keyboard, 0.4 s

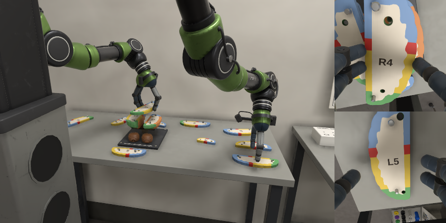R 313 402 766, 0 100 1, 26 -1 97, 73, tips 0 -46 145, 12 44 147, -12 45 147. L -85 305 981, 0 100 4, 85 2 -53, 55, tips 0 36 145, 12 -36 146, -12 -36 147. Base. Camera 452, 0 32 95, 100 0 0

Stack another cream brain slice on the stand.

L> d16 f27 k1 q11 j1 x15
